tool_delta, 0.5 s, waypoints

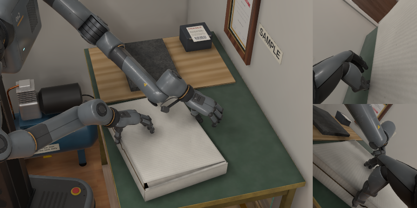R -79 1160 1149, 15 98 8, 85 -17 49, 96, tips 17 -13 122, 29 103 124, 6 107 124, -18 105 121. L 192 1190 1239, 29 93 23, -87 16 46, 36, tips 18 -17 124, 26 -70 125, 6 -70 125, -15 -70 121. Camera 2077, 0 67 75, 100 0 0

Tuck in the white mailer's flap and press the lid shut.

R500494501501501500499t500501501i500501500m500498500r500501500 L502501502500500499497t502496501i500500500m500500500r500500500
